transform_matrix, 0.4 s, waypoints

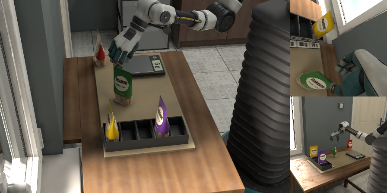R 618 -294 198, 9 -24 -97, 94 34 0, 29, tips 15 25 124, 21 69 125, 4 69 125, -13 69 122, -28 71 109. Base. Camera 1303 772 991, -48 -64 -60, -81 58 2
matrix: -0.329 0.940 0.087 0.618 0.908 0.340 -0.244 -0.294 -0.259 -0.001 -0.966 0.198; gripper: 0.029; thumb: 0.015 0.025 0.124; index: 0.021 0.069 0.125; middle: 0.004 0.069 0.125; ring: -0.013 0.069 0.122; little: -0.028 0.071 0.109
base: 0.000 0.000 0.000

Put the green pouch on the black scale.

matrix: -0.329 0.940 0.086 0.619 0.908 0.340 -0.244 -0.301 -0.259 -0.003 -0.966 0.139; gripper: 0.016; thumb: 0.015 0.032 0.124; index: 0.021 0.060 0.125; middle: 0.004 0.061 0.125; ring: -0.013 0.057 0.122; little: -0.028 0.061 0.109
